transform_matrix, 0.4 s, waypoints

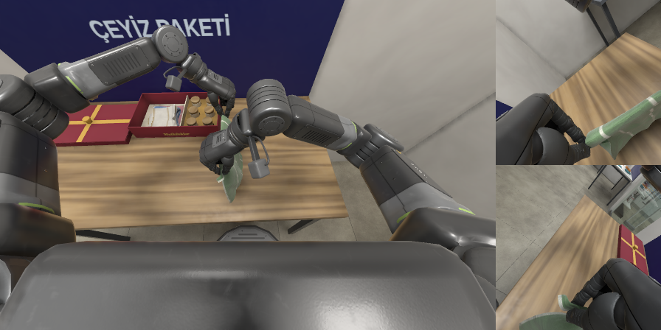R 266 71 225, 0 0 -100, -2 100 0, 0, tips 15 39 126, 17 52 126, 6 45 62, -10 43 56, -22 42 51. L 476 76 225, 0 0 -100, -2 100 0, 0, tips 15 -39 126, 17 -51 126, 7 -45 62, -10 -43 56, -22 -42 51. Base. Head 0 60. Camera 65 1 616, 49 0 -87, 0 -100 0
right matrix: -1.000 -0.017 -0.004 0.266 -0.017 1.000 0.000 0.071 0.004 0.000 -1.000 0.225; gripper: 0.000; thumb: 0.015 0.039 0.126; index: 0.017 0.052 0.126; middle: 0.006 0.045 0.062; ring: -0.010 0.043 0.056; little: -0.022 0.042 0.051
left matrix: -1.000 -0.021 0.000 0.476 -0.021 1.000 0.001 0.076 0.000 0.001 -1.000 0.225; gripper: 0.000; thumb: 0.015 -0.039 0.126; index: 0.017 -0.051 0.126; middle: 0.007 -0.045 0.062; ring: -0.010 -0.043 0.056; little: -0.022 -0.042 0.051
base: 0.000 0.000 0.000
head: 0.000 1.046

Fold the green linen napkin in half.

right matrix: -1.000 -0.017 -0.003 0.264 -0.017 1.000 0.003 0.128 0.003 0.003 -1.000 0.254; thumb: 0.017 0.064 0.116; index: 0.021 0.029 0.115; middle: 0.006 0.044 0.063; little: -0.021 0.042 0.051
left matrix: -1.000 -0.021 -0.002 0.476 -0.021 1.000 0.003 0.133 0.002 0.003 -1.000 0.255; thumb: 0.017 -0.063 0.116; index: 0.021 -0.030 0.116; little: -0.021 -0.041 0.051
